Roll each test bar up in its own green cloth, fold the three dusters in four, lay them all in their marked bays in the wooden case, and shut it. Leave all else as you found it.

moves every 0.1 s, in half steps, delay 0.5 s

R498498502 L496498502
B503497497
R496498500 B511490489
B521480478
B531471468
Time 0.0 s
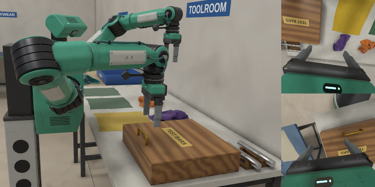C514 R506582468499600500474500597110e433526411 L533544584500600500472500596110e461504642

B538464460
B542459455
B543458454
B541460456
B537464460
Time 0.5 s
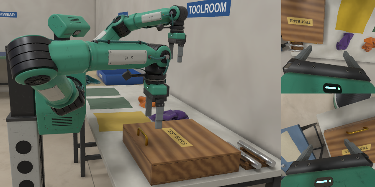C514 R508582460499600500478500598110e434526407 L541544575500600500477500597110e469504637

R495494507 B530471468
B521480477
B511490488
hold
hold
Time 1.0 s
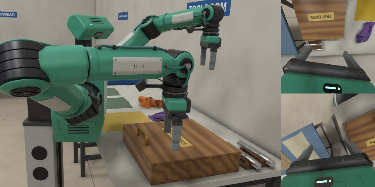C514 R519583425499600501494499600110e435526386 L569545533499600501493499600110e507504608

hold
hold
hold
hold
hold
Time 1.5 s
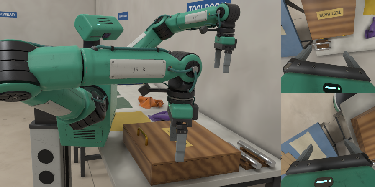C514 R520582414499600500500500600110e434526377 L577544518500600500498500600110e522504594

hold
hold
R512500505500506500496 L502508500500492500497
R527500508500512500492 L506518497500484500493
R535500511500514500500 L508524499500480500500
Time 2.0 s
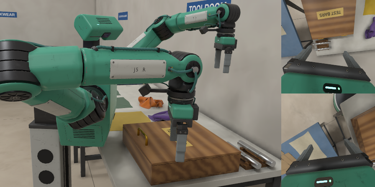C514 R520582413499600500500500600110e435526377 L577544518499600501498499600110e522504593

R539498511500516500496 L508526499500480500497
R543498512500520498500 L508528497500476500500
R547500514500522498496 L510532495500474500496
R552500515500522498500 L512534495500472500500
R556500515500524500497 L514536495498470498497
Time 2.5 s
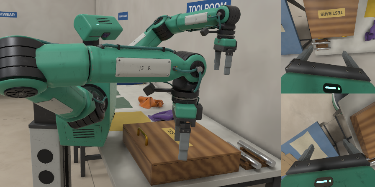C514 R524582414499600500506500600102e438525378 L578547518499600500491499600103e523505593

R558500515500524500500 L514538497498468498500e507508487
R560500517500526498496 L514540497500466500497e507508483
R562500517500526498500 L514540495500464500500
R564500516500528498496 L514542495500464500496
R566502516500528498500 L516544495500464500500
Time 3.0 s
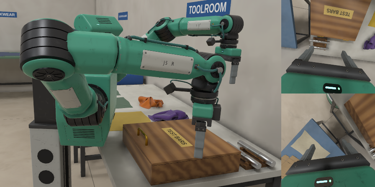C514 R537583417499600500525500597091e450517382 L581556516499600501468499595093e525507591

R566500518500528498496e568500522 L516544495500464500497
R566500516500528498500e570512514 L516544495500462500500
R566500516500528498496e569520510 L515544493500462498496
R566500516500528498500e569526508 L515544493500462498500
R564500516500528498496e567530508 L518546494500462500497
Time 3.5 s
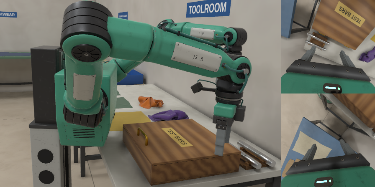C514 R555584421499600500548501588083e467508390 L586567514499600500439499579086e527509588

R562500517500528498500e566524516 L518546494498462500500
R562500519502526498496e564526516 L516546495500464498496
R558500517500526500500e564532514 L514542495500464498500
R556500515500524500497e560528519 L513542493500464500497
R554502515500522498500e554524523 L516542495500464500500e523540490
